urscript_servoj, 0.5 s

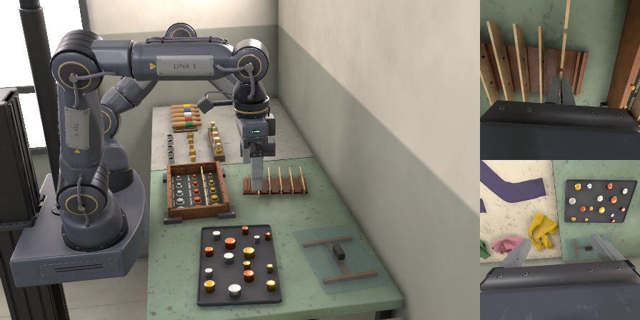R joints -1 10 -11 78 -18 89 -10, 427 -369 364, 0 0 -100, 0 100 0, 110. L joints 1 48 -3 87 -25 46 96, 533 224 49, 0 0 -100, -99 15 0, 3. Torso joints 578. Base. Camera 291 -1314 840, 11 90 -43, 99 -13 -3
servoj([-0.0121, 0.1706, -0.1834, 1.3551, -0.3138, 1.5586, -0.1732]) # right
rq_move(0) # right
servoj([0.0178, 0.8416, -0.0503, 1.5218, -0.4358, 0.8046, 1.6747]) # left
rq_move(248) # left
set_torso([0.578])
set_base([0.000, 0.000, 0.0000])

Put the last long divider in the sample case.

servoj([-0.0126, 0.1703, -0.1831, 1.3527, -0.3138, 1.5613, -0.1733]) # right
servoj([-0.0362, 0.6133, -0.0505, 1.7754, -0.4537, 0.8035, 1.7820]) # left
rq_move(255) # left
set_torso([0.577])
set_base([0.000, 0.000, -0.0001])
